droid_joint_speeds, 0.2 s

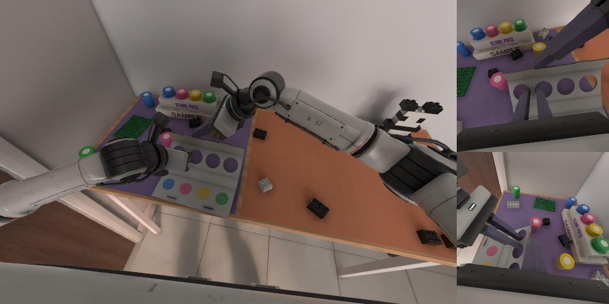R joints 66 14 -69 85 -103 58 -18, 515 138 114, 14 69 -71, 98 -19 2, 0. L joints 36 51 -56 132 -155 79 57, 474 173 55, 64 -12 -76, -18 -98 0, 16. Torso joints 300. Base. Camera 145 7 503, 62 6 -78, 10 -100 0

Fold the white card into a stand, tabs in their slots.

[-0.07, 0.03, -0.06, 0.12, -0.10, -0.06, 0.10, 1.00, 0.00, 0.00, 0.00, 0.00, 0.00, 0.00, 0.00, 0.94, 0.000, 0.000, 0.000, 0.00]
